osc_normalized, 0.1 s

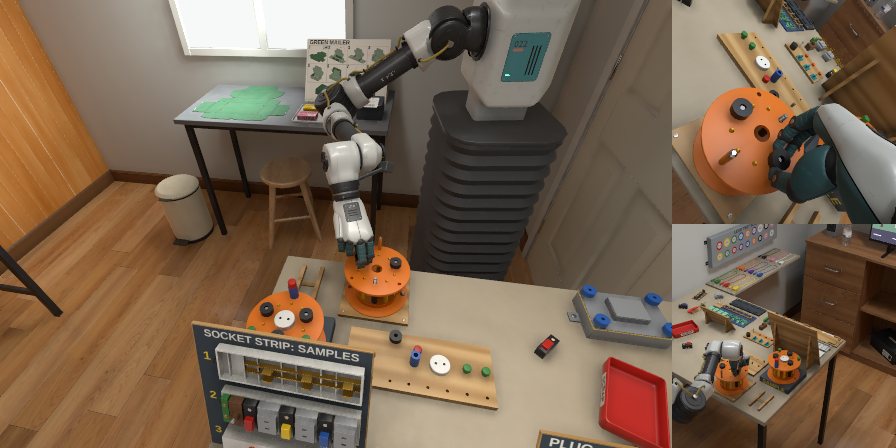R 425 -394 114, 0 0 -100, 96 29 0, 19, tips 16 32 123, 24 65 125, 6 65 125, -10 41 58, -22 41 52. Base. Camera 978 -398 685, -76 -6 -65, -5 100 -4

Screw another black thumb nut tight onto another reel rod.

[0.002, 0.004, 0.001, -0.002, 0.005, -0.262, 0.92, 0.000, 0.000, 0.000, 0.000, 0.000, 0.000, 0.000, 0.000, 0.000, 0.000, 0.000, 0.000, 0.000, 0.000, 0.000, 0.000, 0.000, 0.000]
